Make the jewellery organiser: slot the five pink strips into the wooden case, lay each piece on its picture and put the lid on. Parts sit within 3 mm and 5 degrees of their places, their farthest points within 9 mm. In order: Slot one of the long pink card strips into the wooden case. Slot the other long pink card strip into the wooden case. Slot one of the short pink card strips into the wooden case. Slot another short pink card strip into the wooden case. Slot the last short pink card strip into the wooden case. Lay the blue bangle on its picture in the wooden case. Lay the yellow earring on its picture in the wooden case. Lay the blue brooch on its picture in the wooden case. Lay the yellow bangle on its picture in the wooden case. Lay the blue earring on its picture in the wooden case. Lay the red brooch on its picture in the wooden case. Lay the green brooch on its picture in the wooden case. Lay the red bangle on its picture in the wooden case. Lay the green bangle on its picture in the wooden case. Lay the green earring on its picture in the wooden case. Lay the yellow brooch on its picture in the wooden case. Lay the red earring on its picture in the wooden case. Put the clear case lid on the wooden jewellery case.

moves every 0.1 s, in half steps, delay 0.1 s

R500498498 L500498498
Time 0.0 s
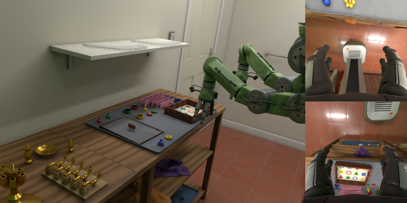C519 R638609635500600500452500412126t518426647i518574647m482574647r482426647e674574573 L578621568500600500548500588126t518574647i518426647m482426647r482574647e617575504

Rt500506500i500494500m500494500r500506500 L501498484
Rt500512500i500489500m500489500r500511500 L498500463
Ri500489500m500489500r500511500 L492500436
Rt500509499i500489499m500489499r500511499 L489498411
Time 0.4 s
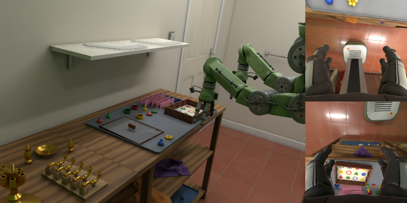C519 R638609636500600500452500412115t518435647i518566647m482566647r482434647e674574574 L577621564500600500548500588126t518574647i518426647m482426647r482574647e617575501

Rt500506500i500489500m500489500r500511500 L487498394
Rt500505500i500489500m500489500r500511500 L488500389e531510434
Rt500506500i500488500m500488500r500512500e500498502 L488500389e532518440
Rt500507500i500489500m500489500r500511500 L486500388e534514445
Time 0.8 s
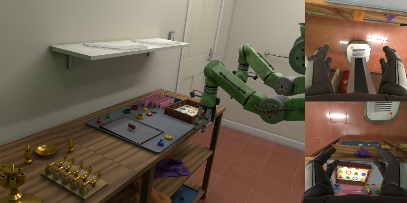C519 R638609635500600500452500412094t518443647i518553647m482553647r482447647e674574574 L575621543500600501548499588126t518574647i518426647m482426647r482574647e623577488

Rt500508500i500489500m500489500r500511500 L486500388e537506451
Rt500508500i500488500m500488500r500512500 L486500388
Rt500508500i500488500m500488500r500512500 L488500391
Rt500509500i500488500m500488500r500512500 L489500395
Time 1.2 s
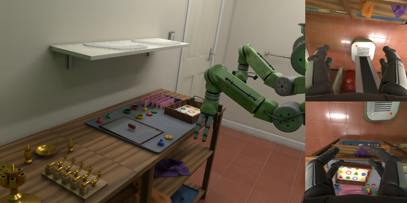C519 R638609635500600500452500412071t518452647i518539647m482539647r482461647e674574574 L571621521500600501548499588126t518574647i518426647m482426647r482574647e631579477

Rt500509500i500488500m500488500r500512500 L490500413
Rt500510500i500488500m500488500r500512500 L492500438
Rt500512500i500487500m500487500r500513500 L496500465
Rt500512500i500487500m500487500r500513500 Le500524500
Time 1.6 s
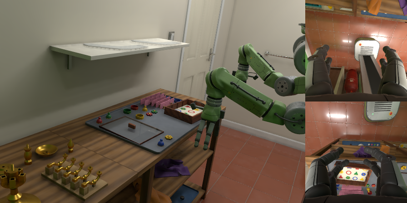C519 R638609635500600500452500412046t518464647i518526647m482526647r482474647e674574574 L570621505500600501548499588126t518574647i518426647m482426647r482574647e637577473

Rt500512500i500494500m500494500r500506500 L501500496
Rt500512500i500494500m500494500r500506500
Rt500512500
Rt500504498i500491497m500491497r500509497
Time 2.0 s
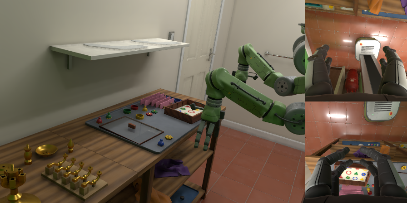C519 R638609635500600500452500412021t518479647i518516647m482516647r482484647e674574574 L569621504500600500548500588126t518574647i518426647m482426647r482574647e637578473

R503498496t500513494i500477490m500477490r500523490
R505498497t500502500i500499500m500499500r500501500 L503498496
Rt500510498i500491496m500491496r500509496
R502498498t500495503i500512505m500508503r500492503
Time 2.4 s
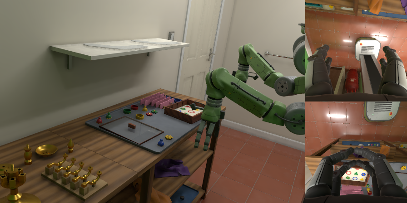C519 R638609635500600500452500412001t518488644i518504643m482507645r482493645e674574573 L570621504500600500548500588126t518574647i518426647m482426647r482574647e637578473

Rt500498502
hold
hold
B501496502
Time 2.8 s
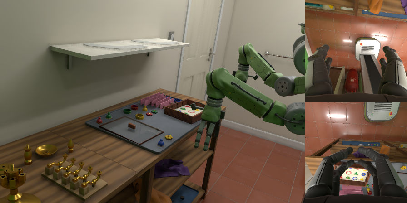C519 R638609635500600500452500412011t518486647i518513647m482513647r482487647e674574573 L570621504500600500548500588126t518574647i518426647m482426647r482574647e637578473

B502490505
B503482508
B504476511
B505468515
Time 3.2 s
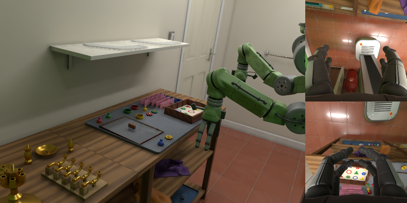C519 R637608638500600500453500412012t518486647i518514647m482514647r482486647e675574577 L571621506500600500547500589126t518574647i518426647m482426647r482574647e639578476

B506462518
B507456520
B509452522
B510447525
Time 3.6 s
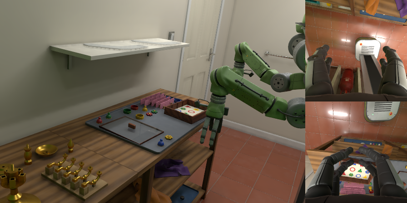C519 R636609652500600500458500409012t518486647i518514647m482514647r482486647e676574591 L577621517500600500542500591126t518574647i518426647m482426647r482574647e646578489

B510443528
B511439529
B512436530
B512434531
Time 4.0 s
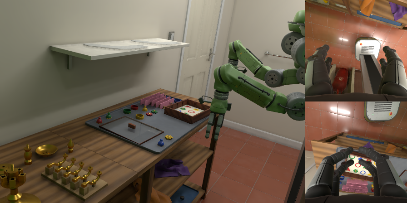C519 R632609671500600500465500406012t518486647i518514647m482514647r482486647e677574613 L584621532500600500535500594126t518574647i518426647m482426647r482574647e654578508

B512432532
B512431532
B513432532
B512433532
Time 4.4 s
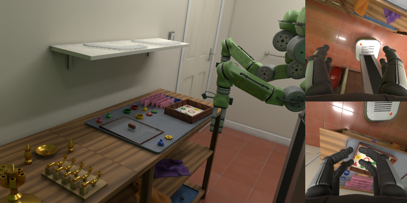C519 R626609694500600500474500403012t518486647i518514647m482514647r482486647e676574639 L590621551500600500526500597126t518574647i518426647m482426647r482574647e663578533

B512434531
B511437530
B511440528
B510444527
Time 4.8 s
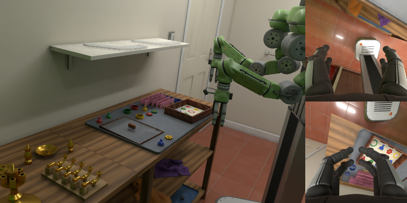C519 R618609715500600500483500402012t518486647i518514647m482514647r482486647e673574665 L595621569500600500517500598126t518574647i518426647m482426647r482574647e669578558

B510447525
B509453522
B507458519
B506465517
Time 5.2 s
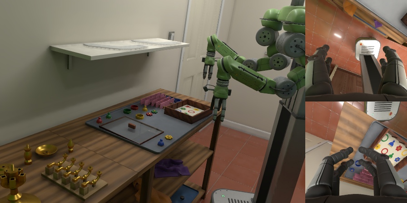C519 R610609731500600500489500401012t518486647i518514647m482514647r482486647e668574686 L597621584500600500511500599126t518574647i518426647m482426647r482574647e672578579

B505471514
B504478511
B502484507
B501491504
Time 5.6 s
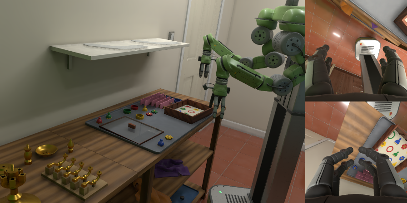C519 R606609739500600500493500400012t518486647i518514647m482514647r482486647e665574697 L598621592500600500507500600126t518574647i518426647m482426647r482574647e673578591

hold
hold
hold
hold
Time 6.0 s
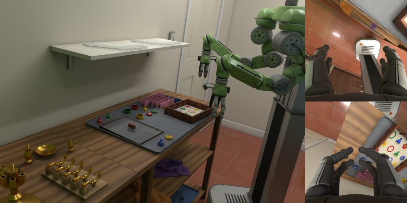C519 R605609740500600500494500400012t518486647i518514647m482514647r482486647e665574699 L599621592500600500506500600126t518574647i518426647m482426647r482574647e673578593

hold
hold
hold
R502508500e500510500 L502508500e500510500
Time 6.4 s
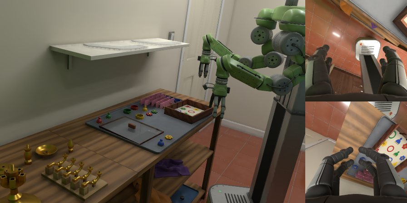C519 R605609740500600500494500400012t518486647i518514647m482514647r482486647e664574699 L598621593500600500506500600126t518574647i518426647m482426647r482574647e673578593

R502524498e500524500 L502524498e500524500
R502540498e500540500 L502542498e500540500
R502552498e500552500 L502552498e500550500
R502556500e500556500 L502556500e500554500
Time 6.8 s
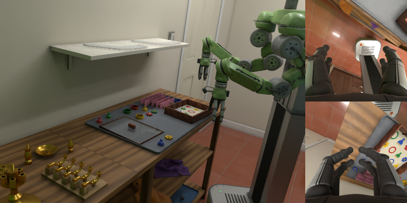C519 R605615740500600500494500400012t518486647i518514647m482514647r482486647e664578699 L599627592500600500506500600126t518574647i518426647m482426647r482574647e673582593

R502552500e500554500 L500552500e500552500
R502548498e500550500 L502548500e500548500
R502544498e500546500 L502544498e500546500
R502534498e500536500 L502534498e500540500
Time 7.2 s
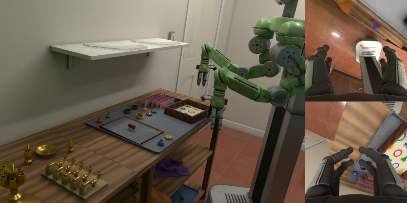C519 R605626740500600500493500400012t518486647i518514647m482514647r482486647e664590699 L599638593500600500506500600126t518574647i518426647m482426647r482574647e673593593

Re498520502 L502516498e498524502
Le500508500
hold
R502500500
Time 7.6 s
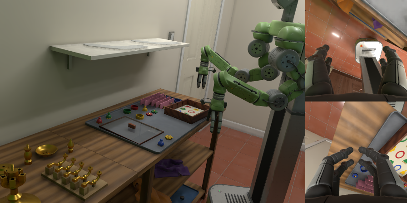C519 R605629740500600500493500400012t518486647i518514647m482514647r482486647e664594699 L599641593500600500506500600126t518574647i518426647m482426647r482574647e673598593

hold
hold
R488500508
R470500519
R447500536
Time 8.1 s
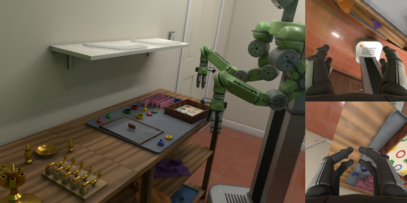C519 R604629741500600500493500400012t518486647i518514647m482514647r482486647e663595700 L599642592500600500506500600126t518574647i518426647m482426647r482574647e673598593

R431500547
R426502528500492500500e437492536 Le500502500
R430508492502480502500e455494515
R447520455502470502500e480504488 L502500498
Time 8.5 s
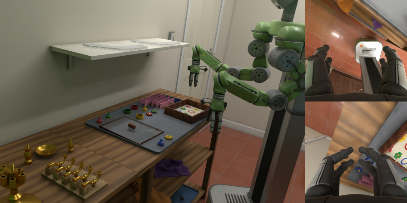C519 R590630748501600499497499400012t518486647i518514647m482514647r482486647e651593708 L598642593500600500506500600126t518574647i518426647m482426647r482574647e673598593

R461532431502466502500e496516475
R462546427502462502500e494524475
R449556439502462502500
R431548454500462502500 L500500500
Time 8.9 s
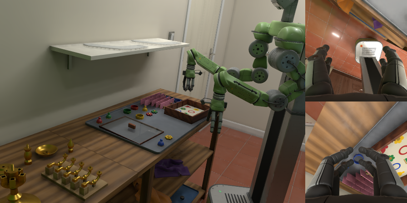C519 R580638735501600501522501402012t518486647i518514647m482514647r482486647e648595705 L599642592500600500506500600126t518574647i518426647m482426647r482574647e673599593

R415534463500462502500
R404518468500462502500
R402508467500462502500
R402500469501462504500
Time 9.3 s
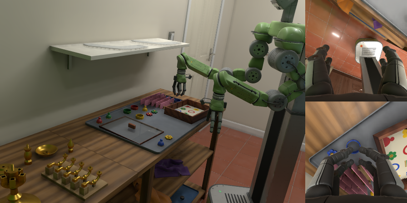C519 R562645728501600501547500412012t518486647i518514647m482514647r482486647e637597704 L598642593500600500506500600126t518574647i518426647m482426647r482574647e673599593

R402496469501462504500
R399496471501462504500
R399496471500462502500
R405498472500464502500
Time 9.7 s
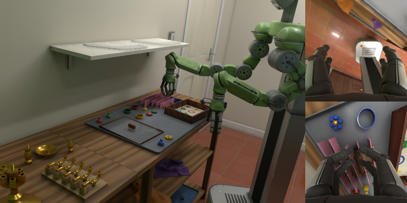C519 R542645721500600501569501427012t518486647i518514647m482514647r482486647e619590704 L599642592500600500506500600126t518574647i518426647m482426647r482574647e673599593

R411498475499468504500
R430498480501474504500
R454496486501482504500
R477496492499490504500
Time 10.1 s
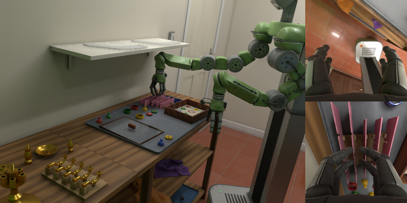C519 R525646717500600501582501443012t518486647i518514647m482514647r482486647e603578704 L598642592500600500506500600126t518574647i518426647m482426647r482574647e673599593

hold
hold
hold
R502516498500500498500
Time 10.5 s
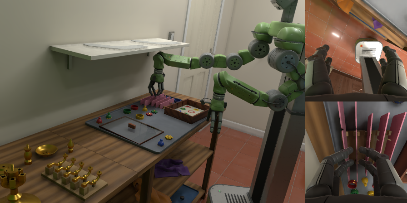C519 R523645716498600501584502446012t518486647i518514647m482514647r482486647e600575703 L599642592500600500506500600126t518574647i518426647m482426647r482574647e673599593

R503532496t500503500i500496500m500497500r500503500
R503528496t500506500i500494500m500495500r500505500
R502514498m500495500r500505500
R502502498t500506500i500494500m500495500r500505500
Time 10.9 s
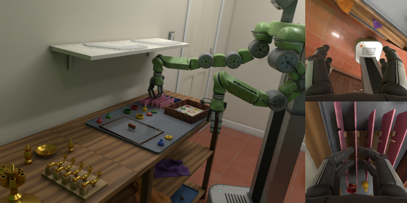C519 R523650716500600501584501446004t518490647i518510647m482511647r482489647e599575703 L598642592500600500506500600126t518574647i518426647m482426647r482574647e673599593

R504502499t500505500i500495500m500495500r500505500
Rt500502499i500497499m500498499r500502499
Rt500506497i500490495m500491496r500508496
Rt500511494i500482491m500484492r500515492
